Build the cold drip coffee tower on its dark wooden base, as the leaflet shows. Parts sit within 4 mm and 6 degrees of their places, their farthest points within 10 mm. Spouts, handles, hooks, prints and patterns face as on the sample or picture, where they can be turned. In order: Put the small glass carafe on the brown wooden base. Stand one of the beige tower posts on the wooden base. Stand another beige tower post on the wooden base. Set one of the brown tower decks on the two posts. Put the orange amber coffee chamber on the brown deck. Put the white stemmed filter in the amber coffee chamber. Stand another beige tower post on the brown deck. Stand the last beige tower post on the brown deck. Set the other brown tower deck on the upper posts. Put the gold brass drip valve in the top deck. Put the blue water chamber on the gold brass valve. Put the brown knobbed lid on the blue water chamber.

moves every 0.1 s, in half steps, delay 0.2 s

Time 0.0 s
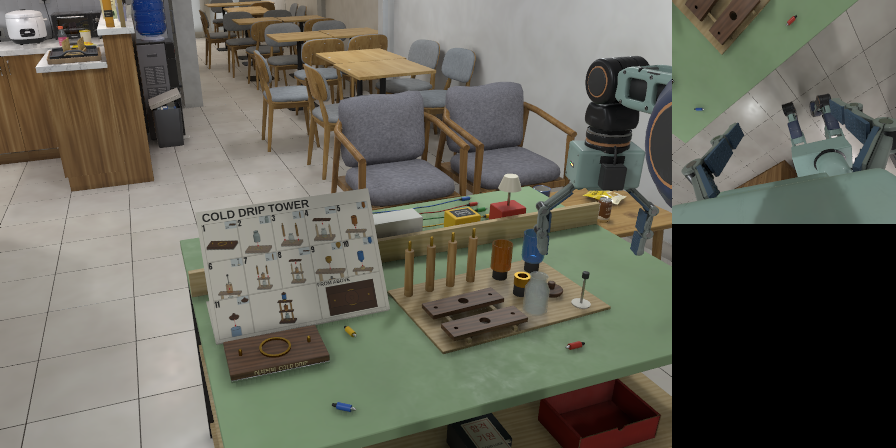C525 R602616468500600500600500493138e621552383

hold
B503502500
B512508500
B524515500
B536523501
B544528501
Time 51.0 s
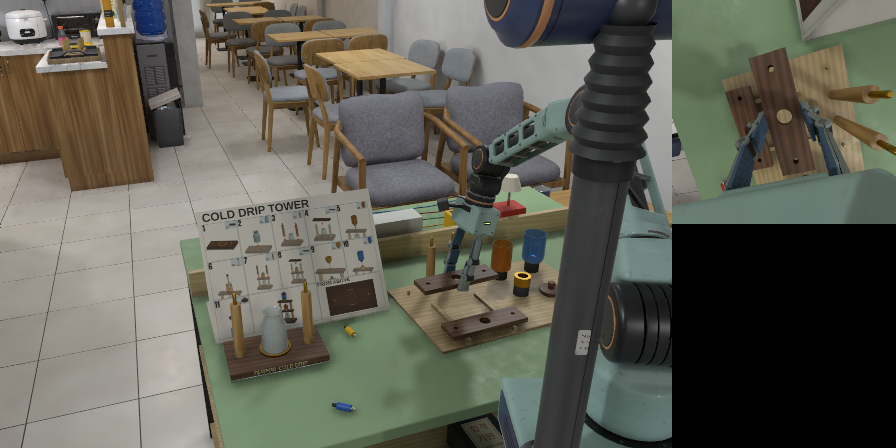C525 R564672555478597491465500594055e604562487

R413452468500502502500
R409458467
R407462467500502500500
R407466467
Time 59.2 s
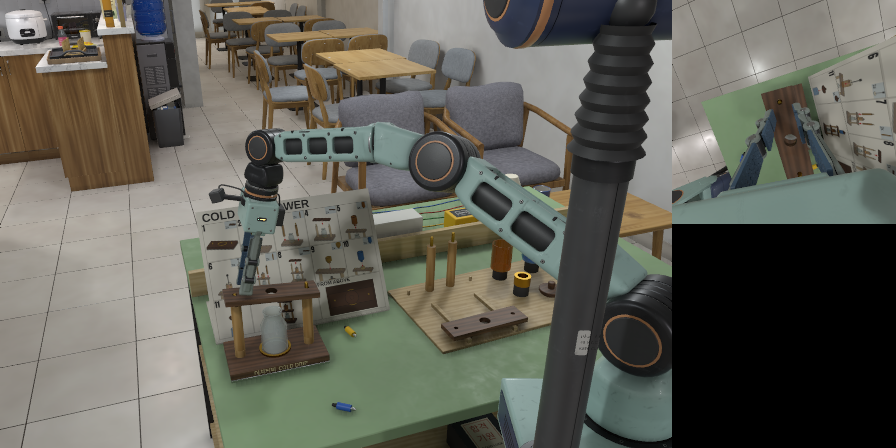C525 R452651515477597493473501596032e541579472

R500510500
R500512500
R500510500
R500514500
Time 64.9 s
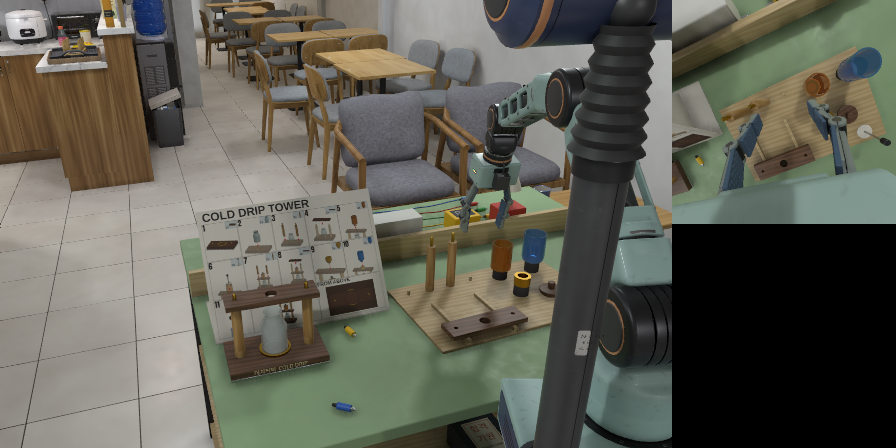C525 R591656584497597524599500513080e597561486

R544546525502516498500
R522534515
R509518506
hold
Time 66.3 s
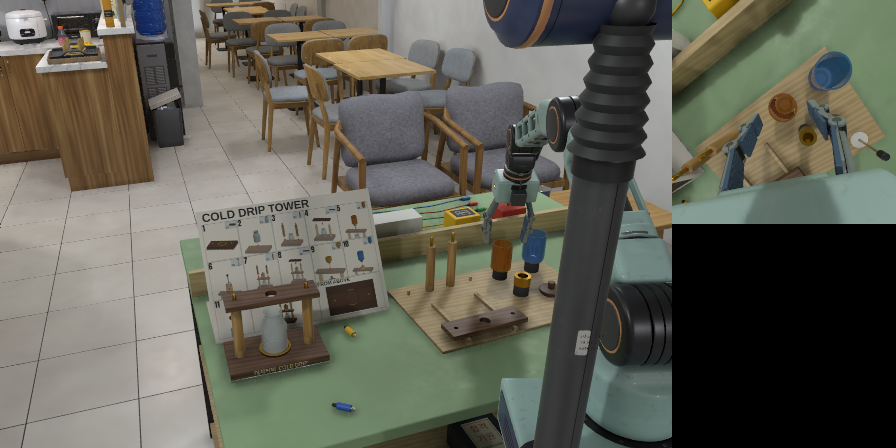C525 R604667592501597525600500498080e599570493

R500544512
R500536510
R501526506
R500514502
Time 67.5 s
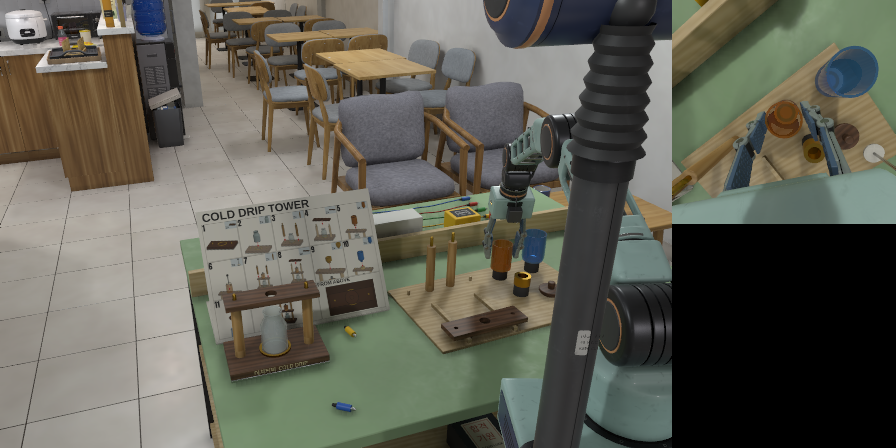C525 R604679595501597524600500498051e599578497

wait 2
R500482500
R500464500
R500446500
R496438499
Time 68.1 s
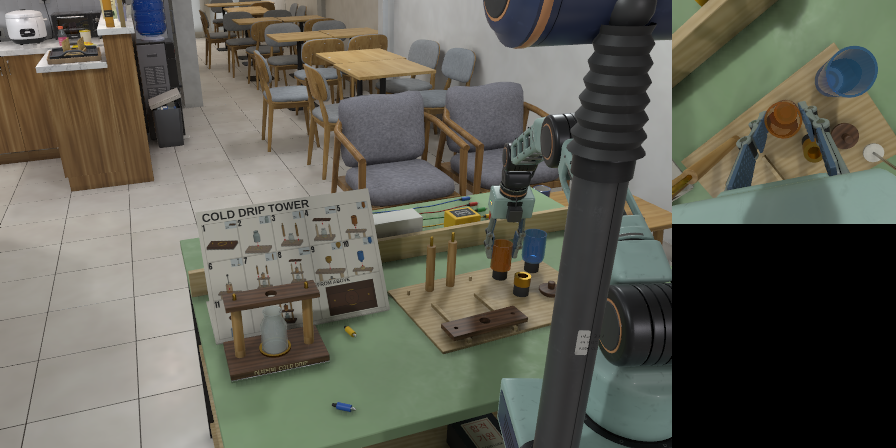C525 R604677595501597524600500498051e599576496

R485424493
R471416484500498500500
R449418471
R432428464498498500500
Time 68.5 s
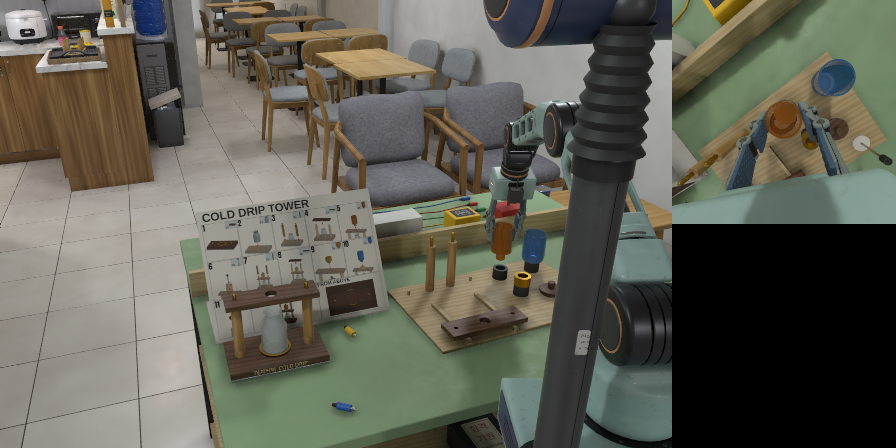C525 R602662594501597525600500498051e598568491

R423440458498498500500
R419446455500498500500
R416454452500496500500
R412460451
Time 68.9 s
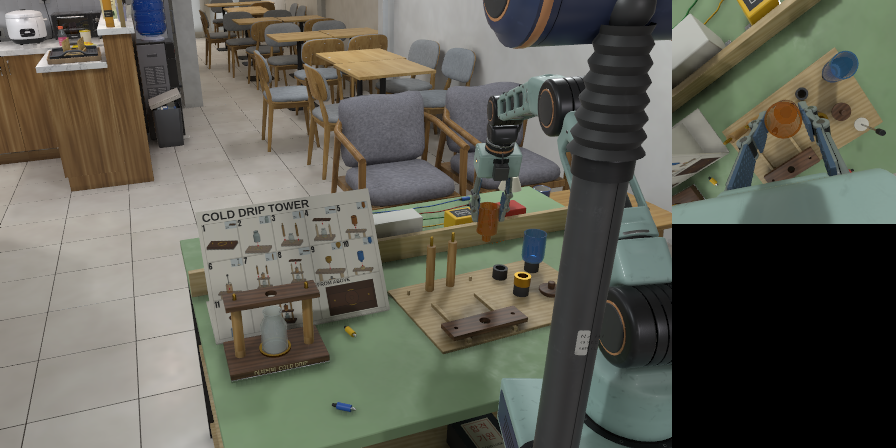C525 R587647585500597525600500499051e590556482

R412466453498496500500
R410468451
R408470449
R408472451500496502500
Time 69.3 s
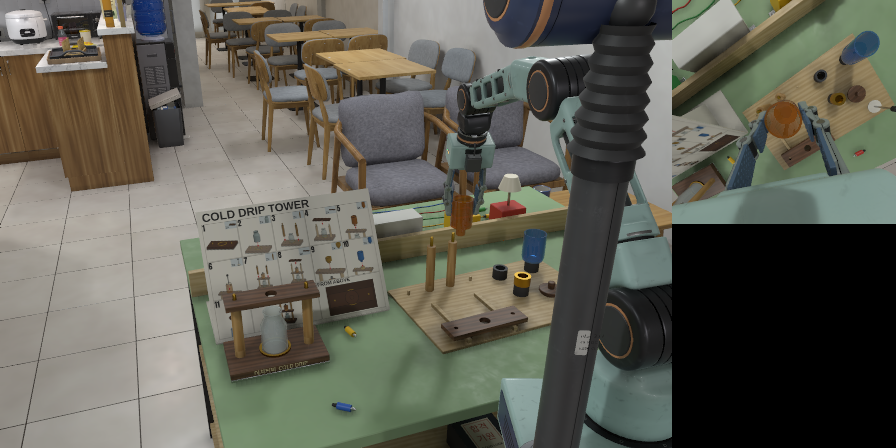C525 R568638575500597525600499502051e583549473

R408476451
R406478448500496500500
R406482448
R406482448498496500500
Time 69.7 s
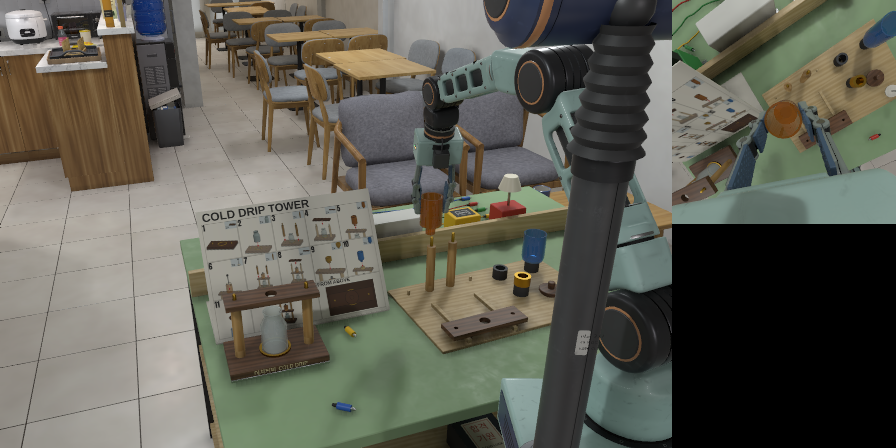C525 R548633564499597525600500504051e576545465

R406484450
R406486450500496502500
R405490448
R406490448500496500500
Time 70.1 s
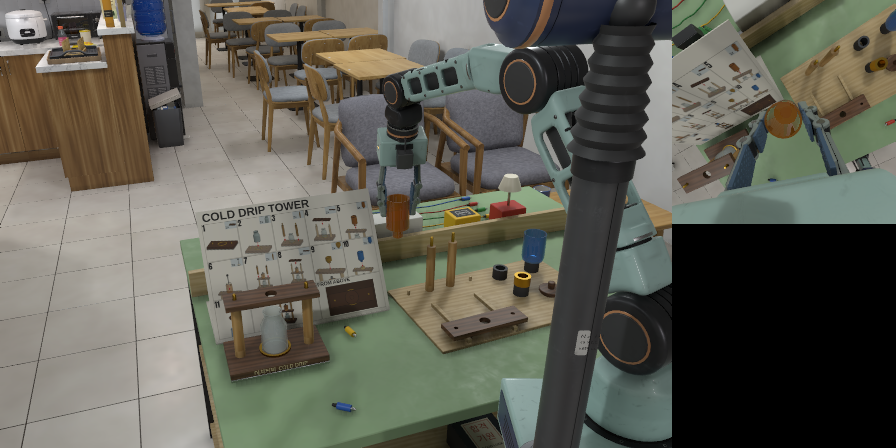C525 R527629552499597524600499506051e569544460

R406494450
R405496448500496502500
R405498448
R406500448500496502500
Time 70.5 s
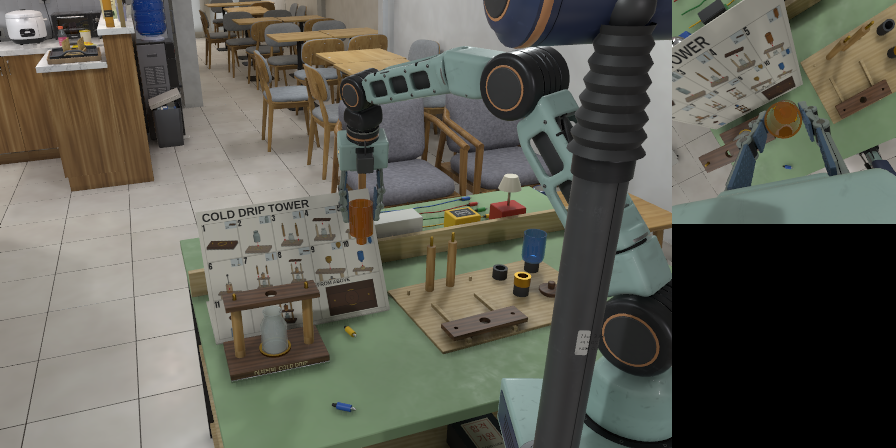C525 R506627541499597524600499509051e561546456

R405502448500496500500
R406506448500496500500
R406512448
R410520451500498502500
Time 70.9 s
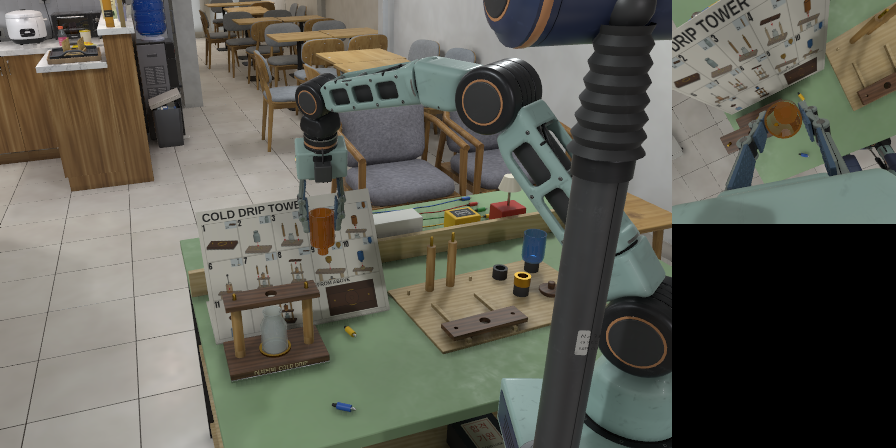C525 R485627530498597524599499512051e550551454

R419532457500496502500
R435540466
R463540480
R485532493
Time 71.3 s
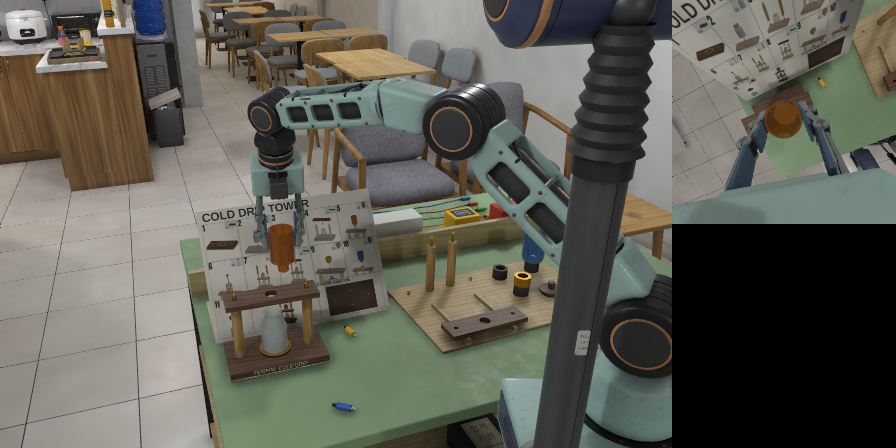C525 R467633519497597524599499514051e540560453

R498516500
R500506500
hold
hold
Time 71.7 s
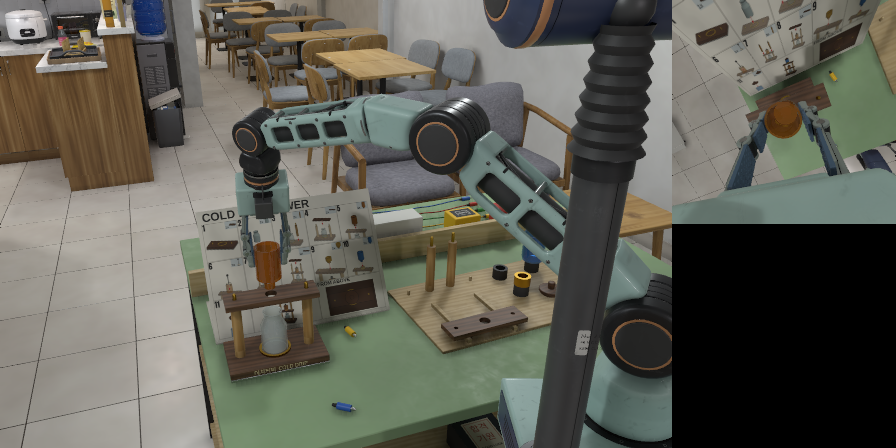C525 R463639518497597524599500514051e538562453

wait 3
R502502500
R502506500
R502510498
R502512498
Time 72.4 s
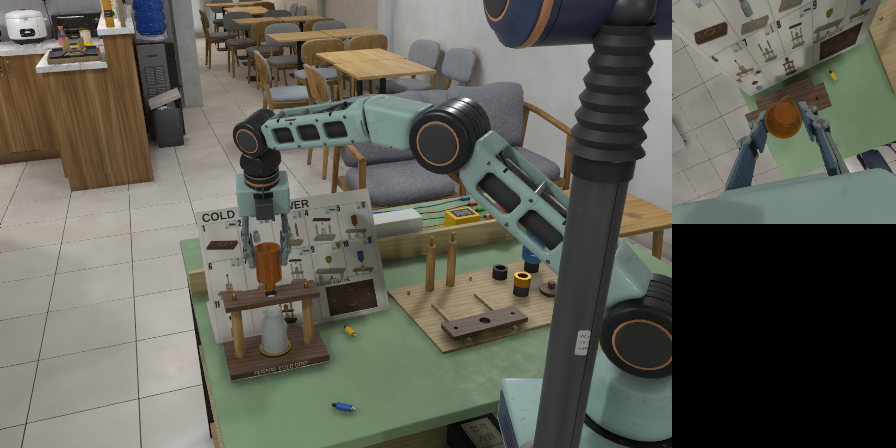C525 R464640518497597524599500514051e539562453

R500510500
R500510500
R500512500
R500512500
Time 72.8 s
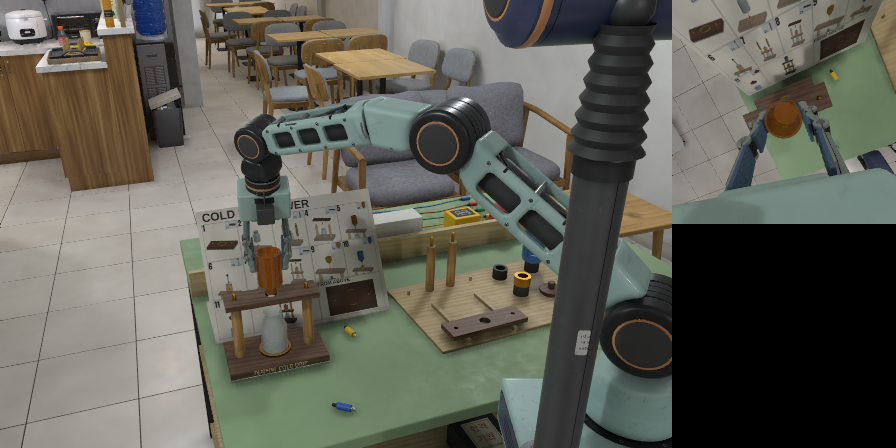C525 R464642518497597524599500514051e538562453

R500510500
R500510500
R500510500
R500512500
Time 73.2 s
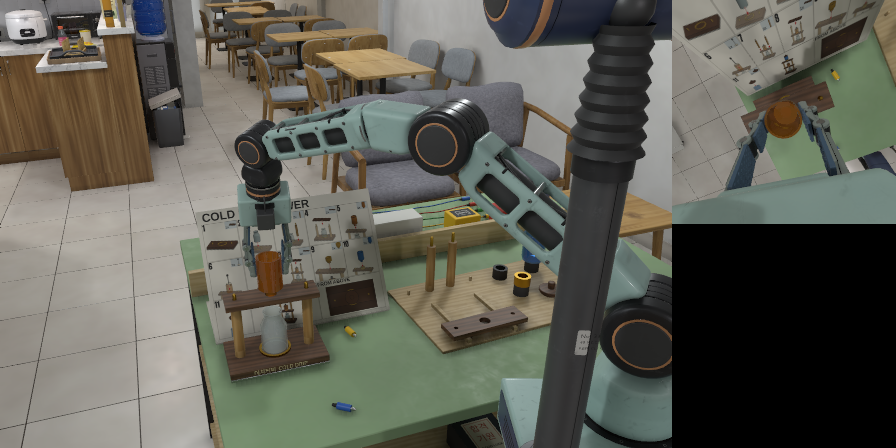C525 R464645518497597524599500514051e538562453

R502510498
R502510498
R500510500
R500512502500500498500
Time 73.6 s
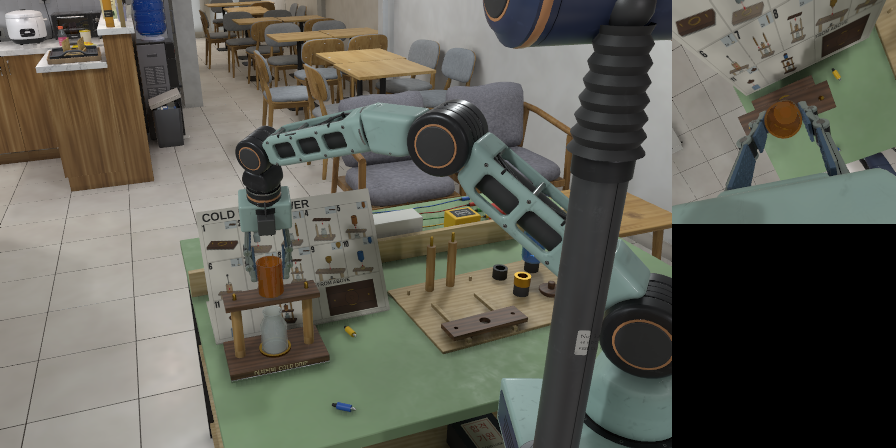C525 R464647517497597524599500514051e538562453

R500510500
R500500500500500500500
hold
hold
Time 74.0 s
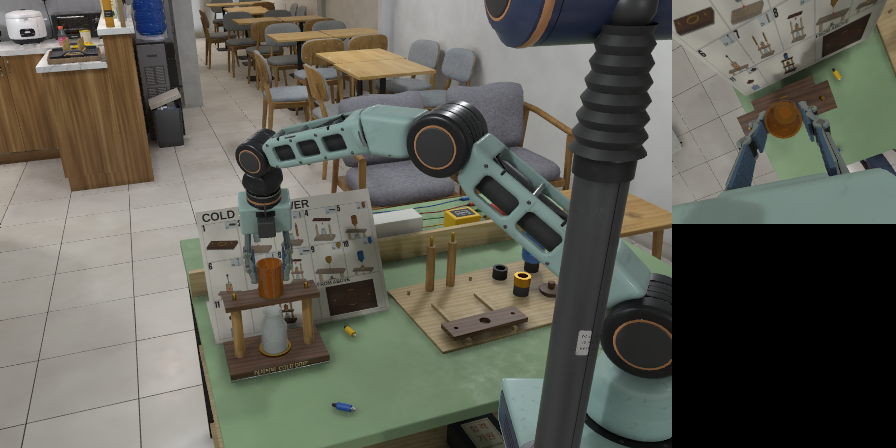C525 R464648518497597524599500514051e538563453

hold
hold
hold
R500500500500500500525
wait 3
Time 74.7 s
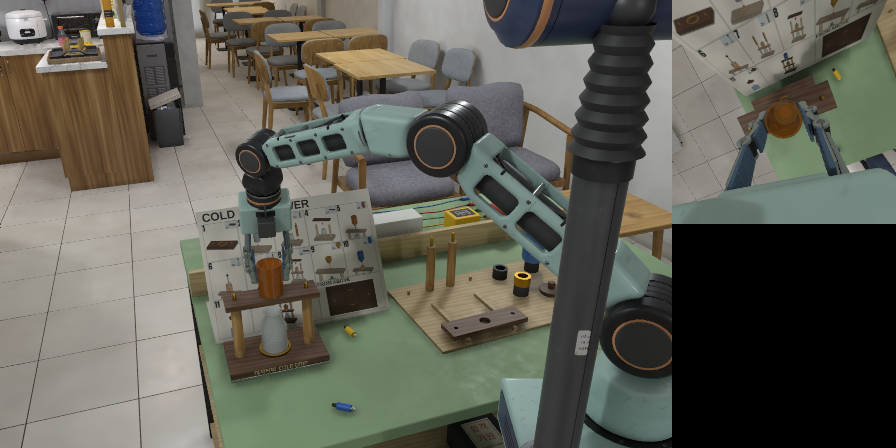C525 R464648518497597524599500514055e538563453

hold
hold
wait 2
R501484496
R502466492
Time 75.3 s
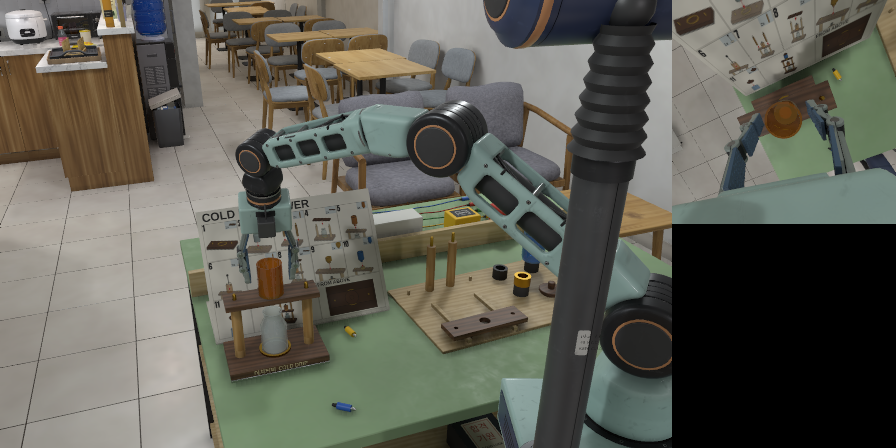C525 R464648518497597524599500514076e538563453

R503442486
R508428483500500500470
R525428489
R547440499
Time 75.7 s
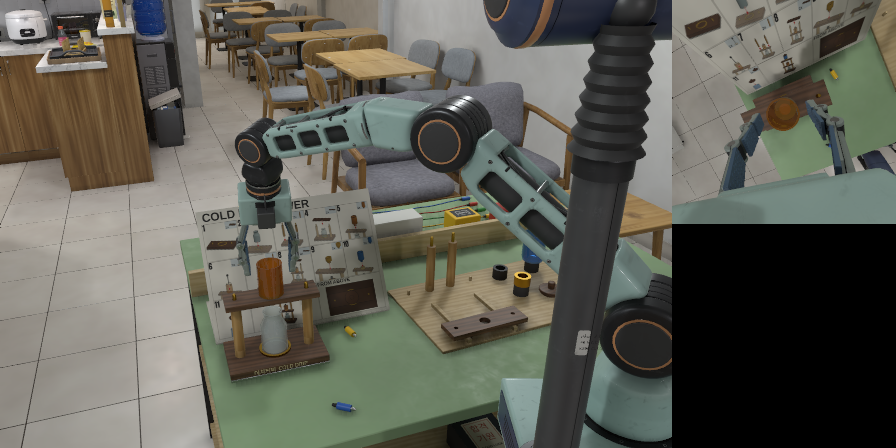C525 R464639515496597524599500514076e540558451

R575458511
R592470517500498498500
R602480519
R604488519
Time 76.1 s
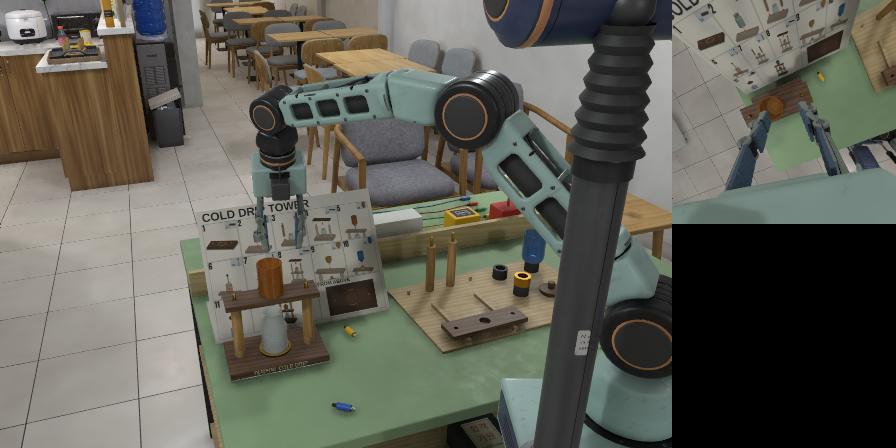C525 R477627516496597525599500514046e552547448

R602496521498500500500
R604500521
R604502521
R601504523500498498500
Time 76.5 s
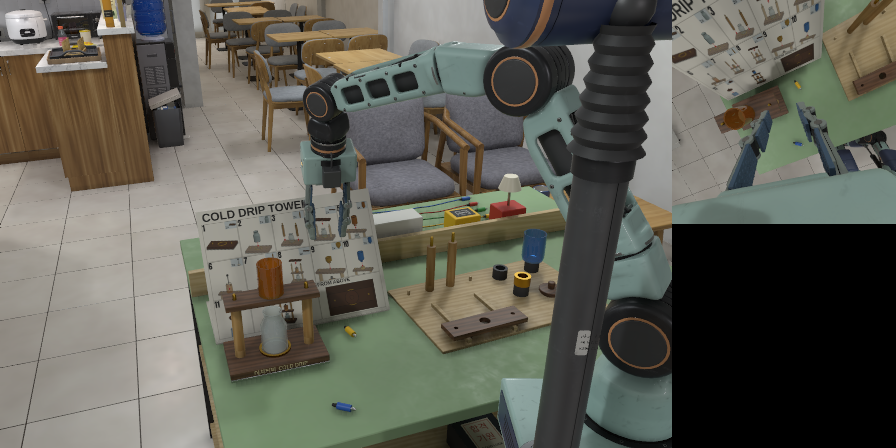C525 R500625520496597525599500515046e567537444

R601506523
R603508523
R603510523498500500500
R601512523498498500500
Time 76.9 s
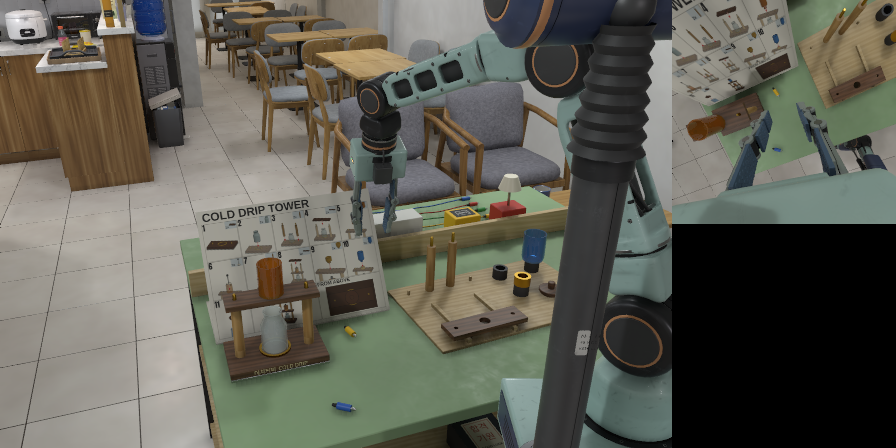C525 R522626525496597525599500516046e578533441

R603512523
R603514523
R601514525
R601516525
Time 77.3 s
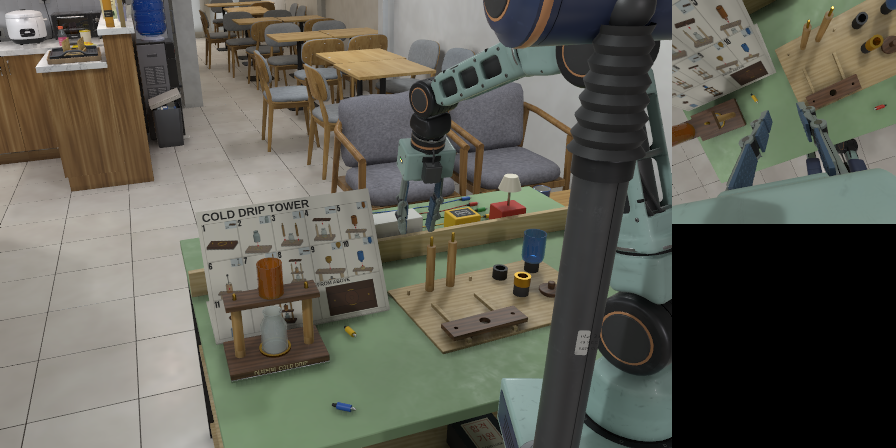C525 R545629530495597524598501518046e585531440

R601518523500498498500
R601518523
R601520525
R601522525500500500500
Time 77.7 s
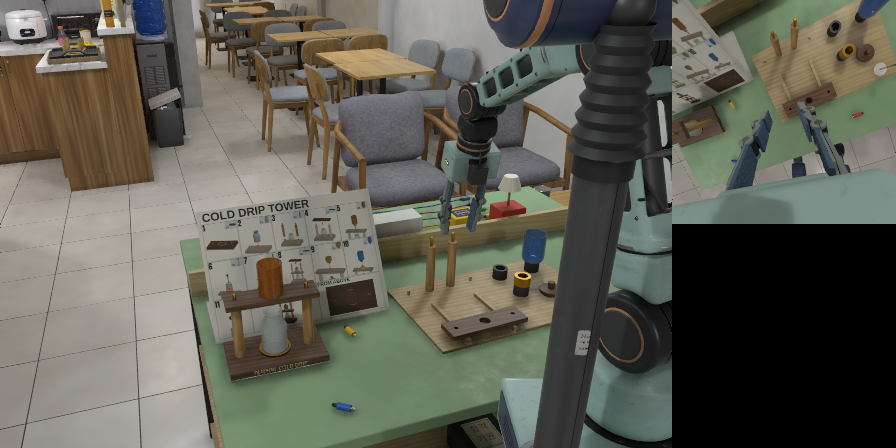C525 R567633535495597524598500519046e591530441

R599522524
R599524524
R599526524500498498500
R599526524
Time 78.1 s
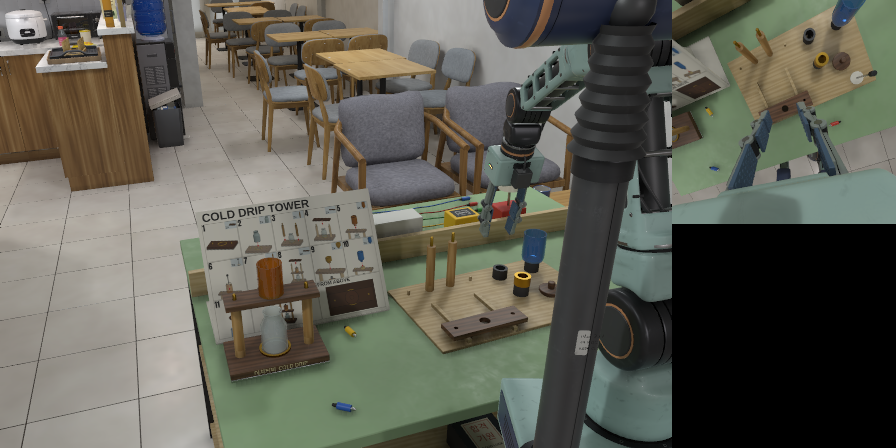C525 R589637541495597524598501519046e595532446

R599528524e521516539
R597530526502500500500e522520541
R595534526
R597536526
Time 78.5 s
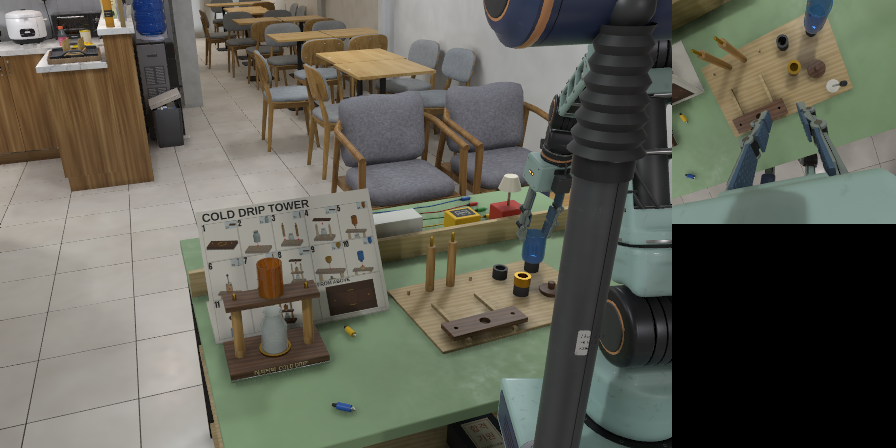C525 R611643546495597524598501520046e600535455

R595540526500498498500
R591546525
R581552525
R567552522
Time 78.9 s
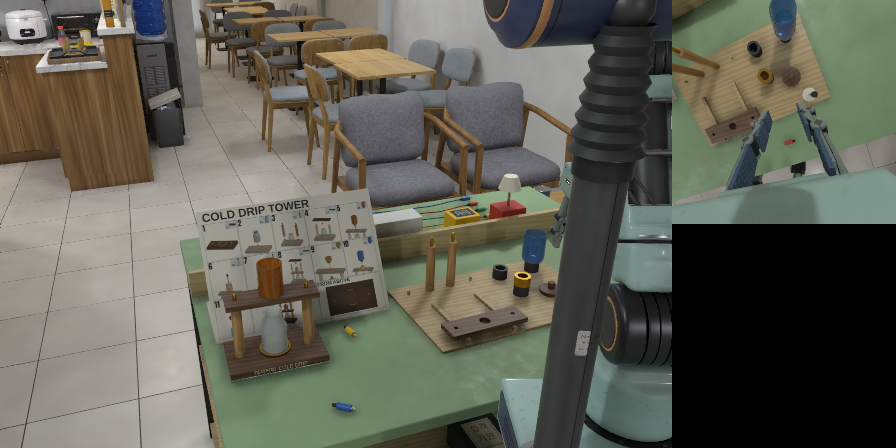C525 R632652552494597524598501521046e609542466

R542546515
R521534508
R507516504
R502504500
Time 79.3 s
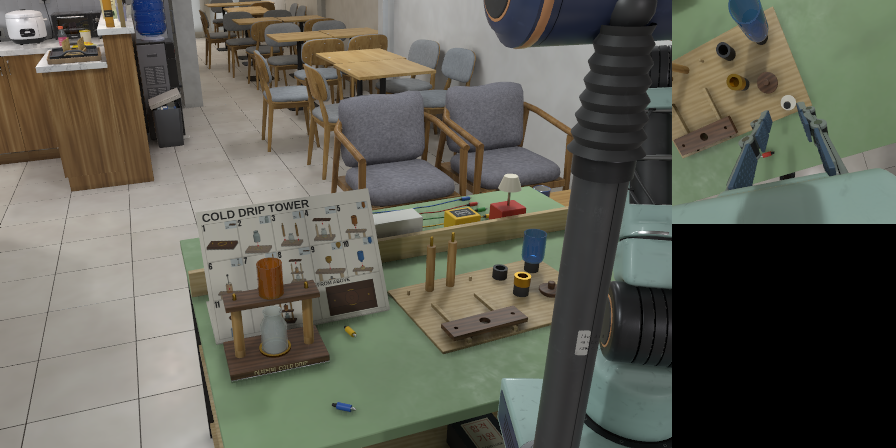C525 R644662556494597524598501521046e616549473

hold
hold
hold
hold
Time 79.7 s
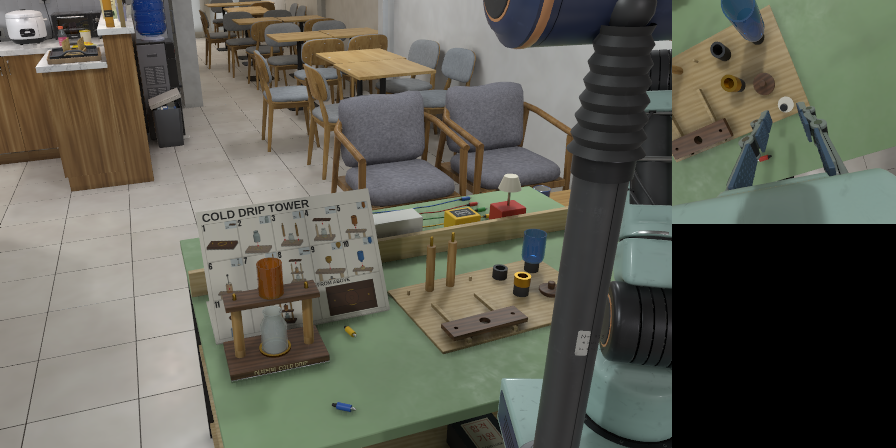C525 R645664557495597524598500521046e616549473

hold
R500516502500498500500
R497534505
R498546510
R498546512
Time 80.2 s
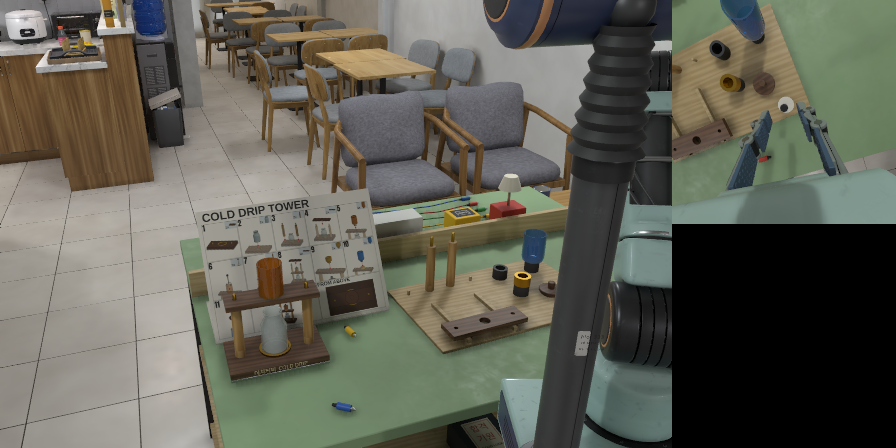C525 R644667557494597524598500522046e617551475

R496538509
R496526507
R499512504
hold
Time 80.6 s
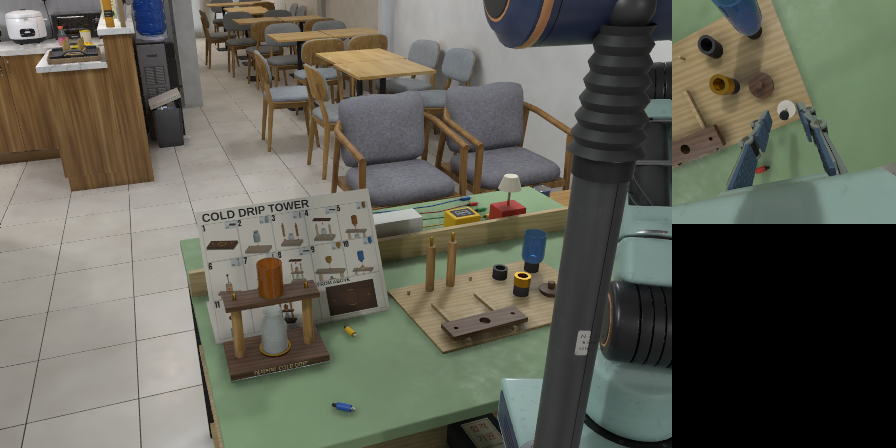C525 R644675559494597524598500522046e618555479

hold
R500500500500500500461
hold
hold
hold
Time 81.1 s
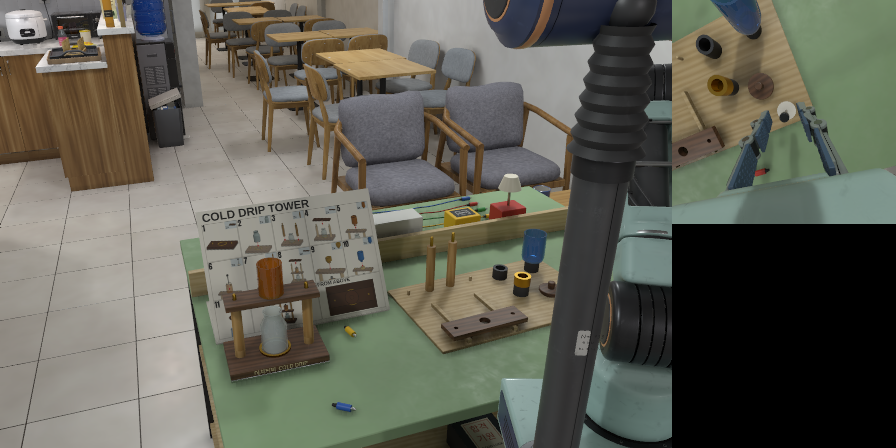C525 R644676559494597524598500522044e618556479

hold
hold
hold
hold
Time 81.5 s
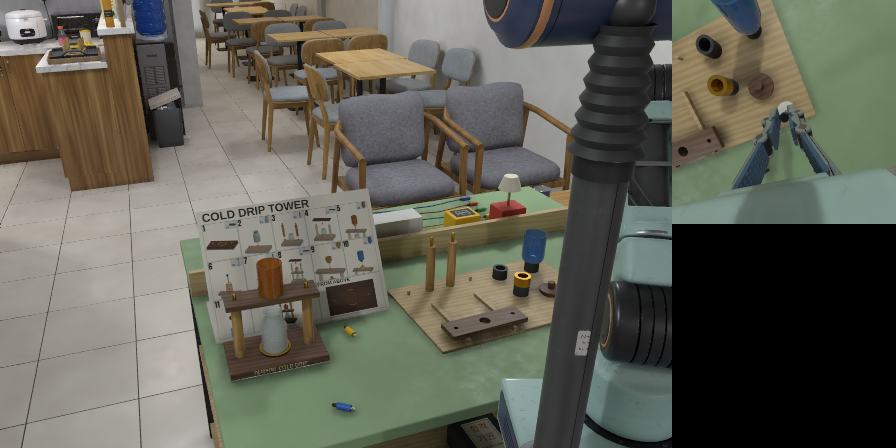C525 R644676559494597524598500522015e618556479

R500484500
R498466500
R492446498
R480432496
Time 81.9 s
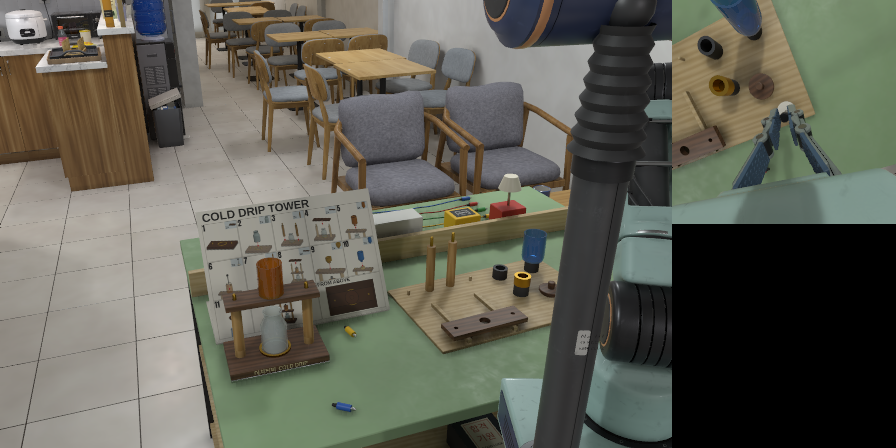C525 R644673559494597524598500522015e618554478

R457426489
R436428483500498500500
R420434480
R414440480498498502500
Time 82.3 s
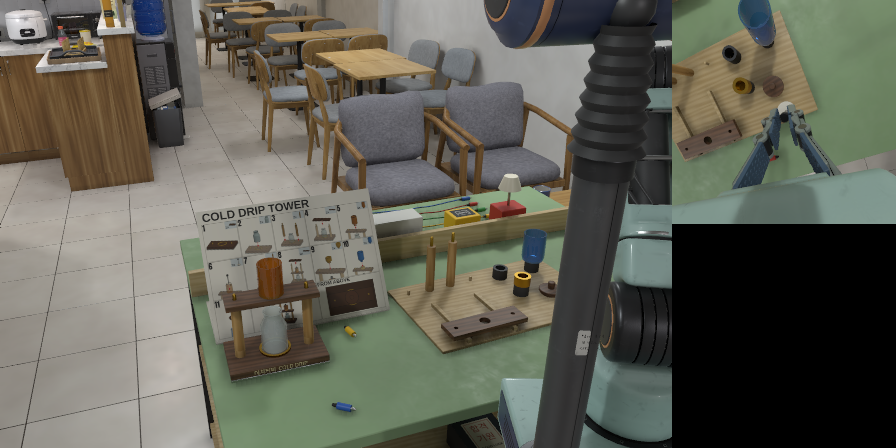C525 R635657557494597525597500523015e611545470

R410446480498496502500
R408452479
R406454479500498500500
R404456478500496500500
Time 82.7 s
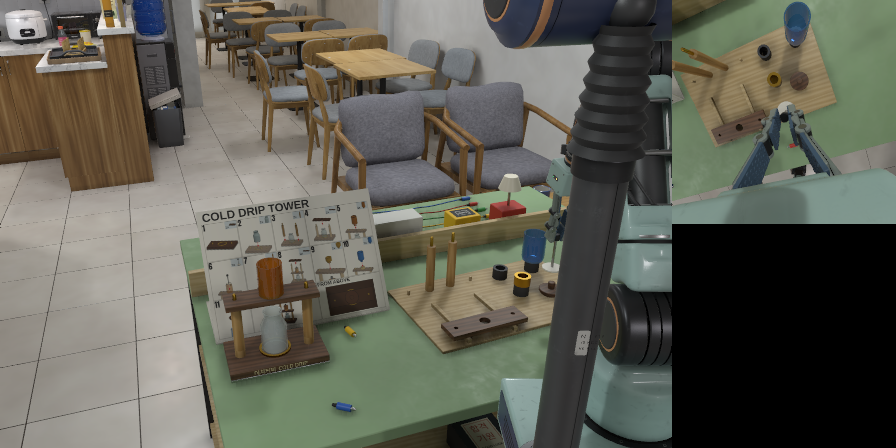C525 R616645552494597524597500524015e602538460

R405458476
R405460476
R404462478500498502500
R402464478500496502500
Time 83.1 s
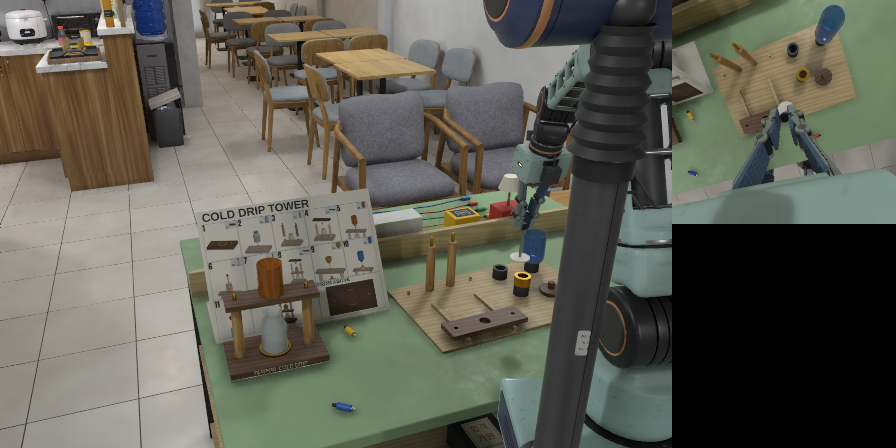C525 R595636547494597524597499526015e596533450

R402466478500496500500
R400466478500496500500
R400468478
R402468478500498502500
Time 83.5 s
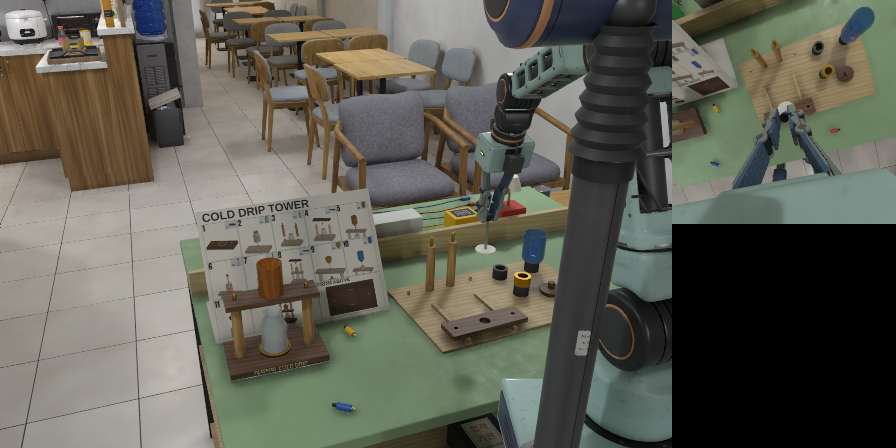C525 R574628542493597524596499528015e591531444

R402470478500496502500
R399470477
R400474478500496500500
R399474477
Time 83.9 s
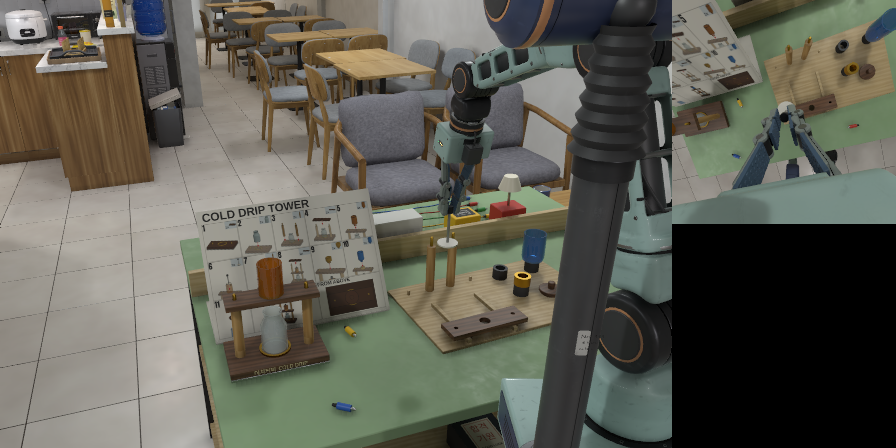C525 R552621537493597524595500530015e587531441

R400474478500498500500
R400474478500496502500
R399478477e460510506
R399478477500496500500
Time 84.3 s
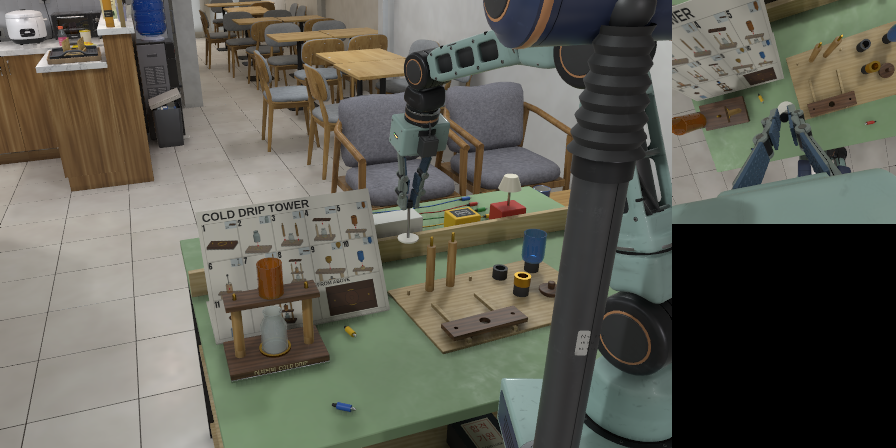C525 R530615532492597524595499532015e581532443

R397480475
R399482477
R399484477500496502500
R397486477
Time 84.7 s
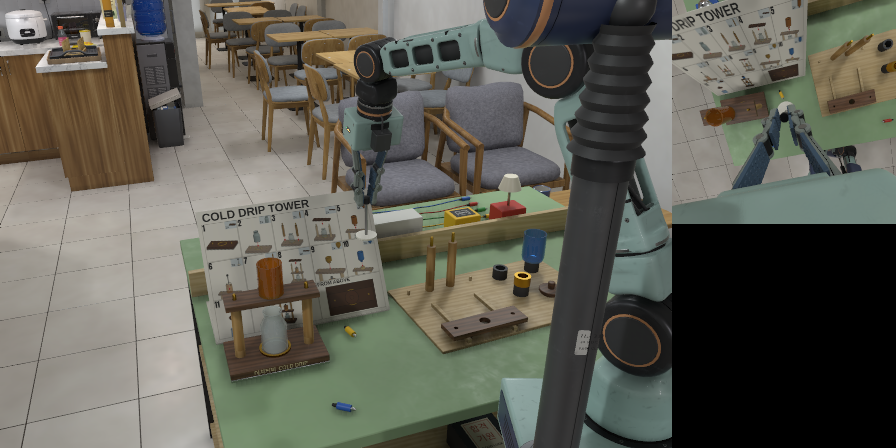C525 R508611527493597524594499534015e571536445

R397488477502496502500
R397492475
R397498475
R399508477500496500500
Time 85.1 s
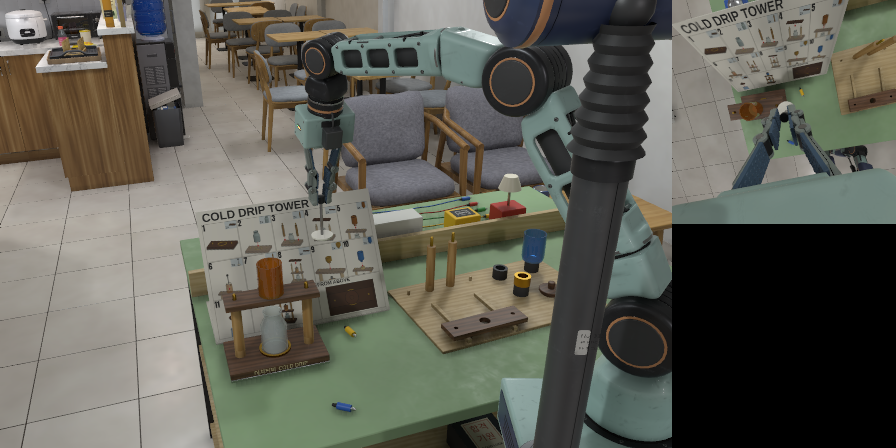C525 R485608522492597523593499536015e558543449

R412522482
R431532486
R461534492
R484530497
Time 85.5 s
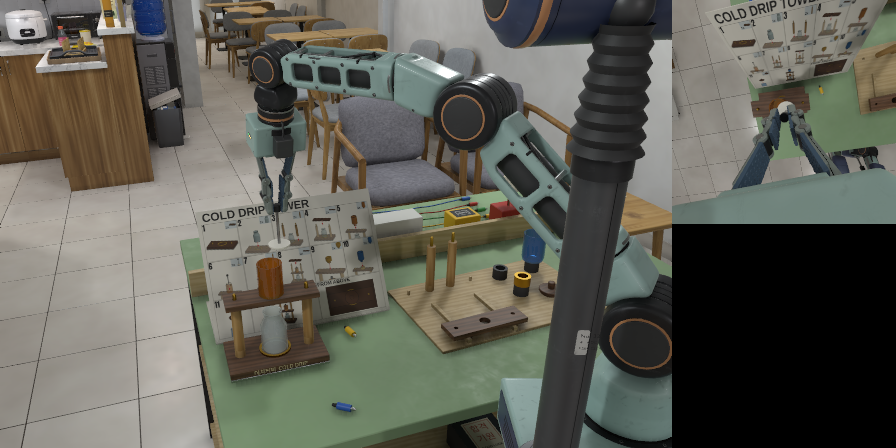C525 R466612517492597523593499538015e544556452

R498518500500498502500
hold
hold
R500498500
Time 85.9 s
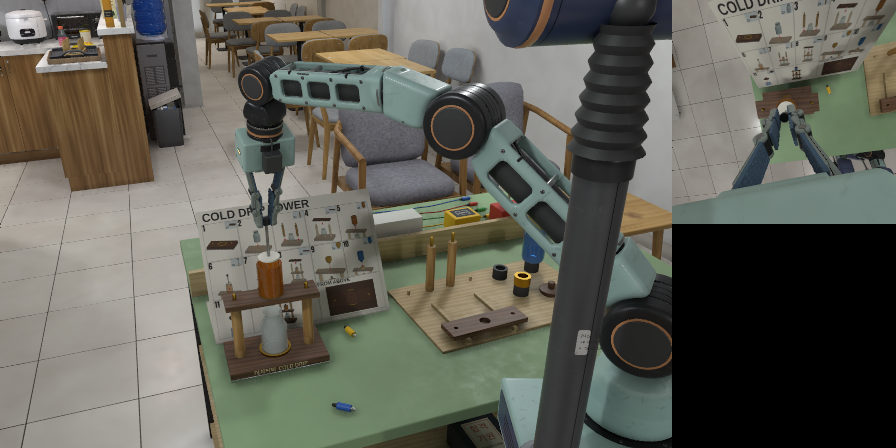C525 R464617517491597523592499539015e543556452

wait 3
R500502500
R500508502
R500510502
R500512502
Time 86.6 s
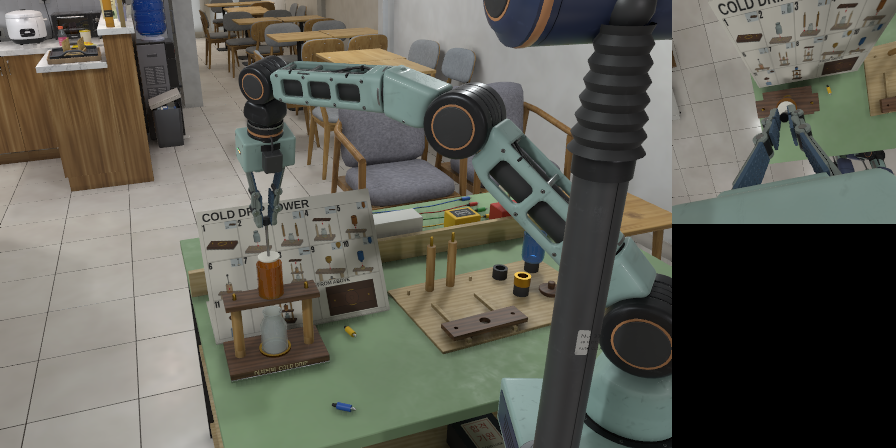C525 R464617517491597523592499539015e543556452

R500510502
R500510502
R500512500
R500512500
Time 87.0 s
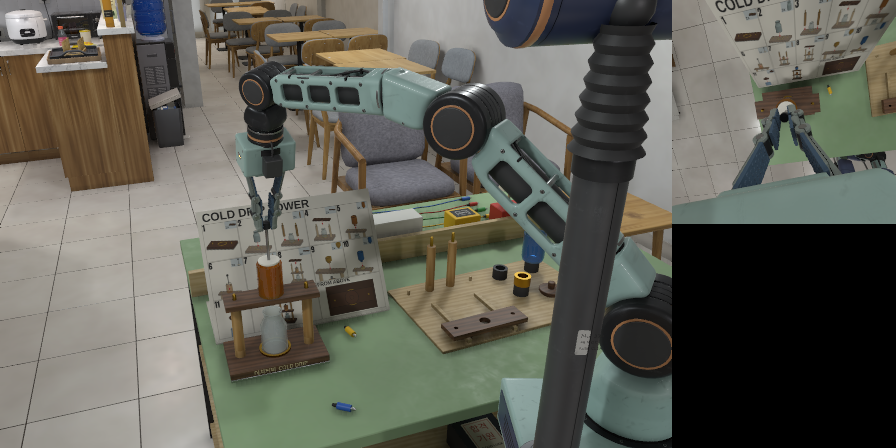C525 R464620517491597523592499539015e543557453

R498510500
R500510500
R500512498
R500510500
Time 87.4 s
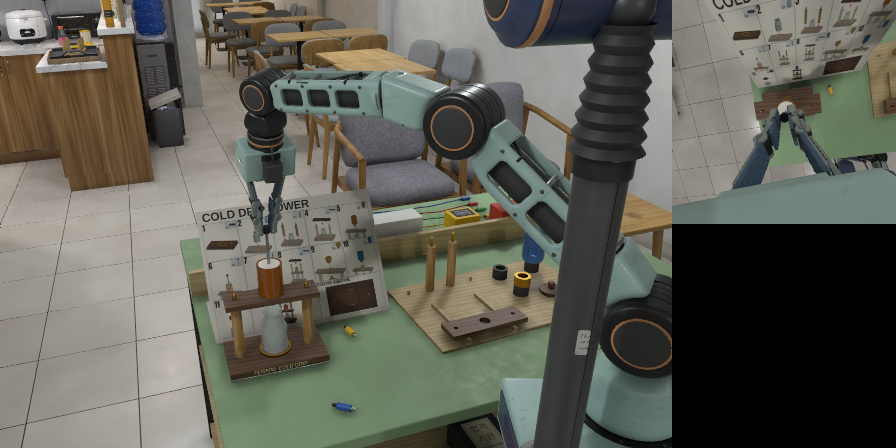C525 R464622517491597523592499539015e543557453

R500510500
R500512500
R500512500
R500510500
